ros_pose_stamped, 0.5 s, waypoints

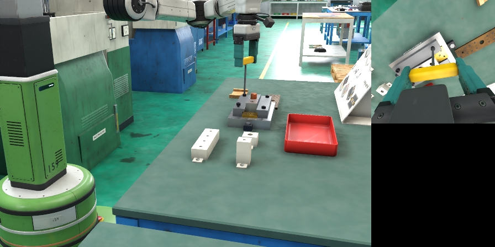R 711 107 177, 0 0 -100, 35 94 0, 83. Base. Camera 911 -1238 398, -28 91 -31, 96 29 -1
pose: {position: {x: 0.7111, y: 0.1072, z: 0.1766}, orientation: {x: 0.178, y: 0.984, z: 0.000, w: 0.002}}
gripper: {position: 0.0829}
base: {forward: 0.0000, left: 0.0000, turn_left: 0.000}

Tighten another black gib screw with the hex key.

pose: {position: {x: 0.7105, y: 0.1069, z: 0.1752}, orientation: {x: 0.234, y: 0.972, z: 0.000, w: 0.001}}
gripper: {position: 0.0730}
base: {forward: 0.0001, left: 0.0000, turn_left: 0.000}
